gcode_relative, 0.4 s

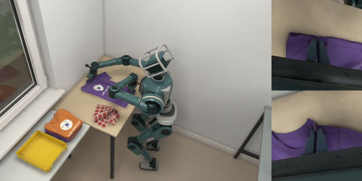R 652 -222 17, 28 -9 -96, -29 -96 1, 4. L 231 -126 15, 0 0 -100, 29 96 0, 4. Base. Camera 90 1478 1649, 5 -71 -70, -99 -14 7

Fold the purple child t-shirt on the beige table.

T1 G91 G1 X3.9 Y8.7 Z29.6 A2.0 B-0.4 C0.0 S6.3
T2 G91 G1 X2.4 Y9.4 Z30.0 A2.0 B-0.3 C0.0 S6.6
